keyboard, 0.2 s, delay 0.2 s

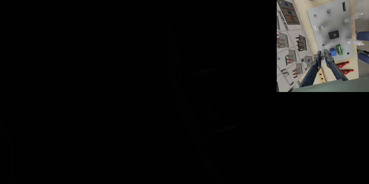R -27 581 234, -2 100 -1, 64 1 -77, 13. Base. Camera 741, 10 92 39, 99 -10 0

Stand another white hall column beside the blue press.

> f1 x13
